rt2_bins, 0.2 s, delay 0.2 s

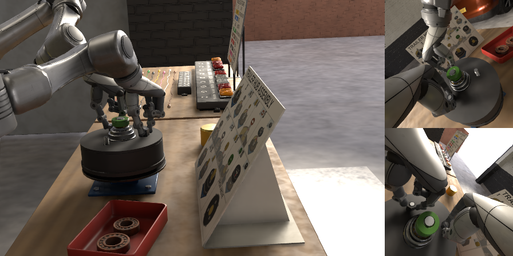R 652 4 139, 0 0 -100, 56 83 -1, 6, tips 16 34 134, 17 65 135, 7 48 73, -11 44 64. L 564 54 140, 0 1 -100, -98 20 0, 6, tips 16 -34 134, 17 -65 135, 7 -48 72, -11 -45 63. Base. Camera 789 -1104 487, -2 95 -30, 100 1 -4

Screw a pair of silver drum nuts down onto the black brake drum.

0 128 128 128 128 129 125 238 128 124 129 127 133 129 128 128 128 128 128 129 128 128 128 128 128 125 238 128 132 129 127 124 128 128 128 130 128 128 129 128 128 128
